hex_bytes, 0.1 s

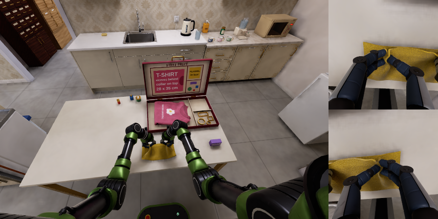R 28 900 443, 0 100 0, 100 0 9, 0, tips 0 -15 143, 12 -1 145, -12 0 145. L -117 900 429, 0 100 0, 100 0 9, 0, tips 0 16 143, 12 -2 147, -12 -1 145. Base. Head -6 49. Camera 937, 0 75 66, 100 0 0

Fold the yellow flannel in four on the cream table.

8157FE81C800800800FFF80080080080080080080080080080D7FE819800800800FFF800800800800800800800800800800800800800800
